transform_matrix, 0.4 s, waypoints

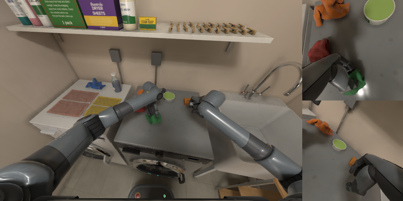R 559 -273 958, 0 1 -100, 100 -8 0, 28, tips 17 24 124, 26 69 125, 6 69 125, -15 69 121. L 554 -34 887, -60 -34 -72, -63 -36 69, 17, tips 17 -31 123, 25 -64 124, 6 -65 124, -14 -63 121. Base. Head 0 46. Camera 131 0 1476, 70 0 -72, 0 -100 0
right matrix: 0.076 0.997 0.005 0.559 0.997 -0.076 0.011 -0.273 0.011 0.004 -1.000 0.958; gripper: 0.028; thumb: 0.017 0.024 0.124; index: 0.026 0.069 0.125; middle: 0.006 0.069 0.125; ring: -0.015 0.069 0.121
left matrix: 0.496 -0.628 -0.600 0.554 -0.869 -0.360 -0.340 -0.034 -0.003 0.689 -0.724 0.887; gripper: 0.017; thumb: 0.017 -0.031 0.123; index: 0.025 -0.064 0.124; middle: 0.006 -0.065 0.124; ring: -0.014 -0.063 0.121
base: 0.000 0.000 0.000
head: 0.001 0.799

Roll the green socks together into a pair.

right index: 0.025 0.069 0.125; ring: -0.015 0.070 0.121
left matrix: 0.497 -0.824 -0.273 0.571 -0.868 -0.474 -0.149 -0.025 -0.007 0.311 -0.950 0.885; gripper: 0.023; thumb: 0.017 -0.027 0.124; index: 0.026 -0.068 0.125; middle: 0.006 -0.068 0.124; ring: -0.015 -0.066 0.121
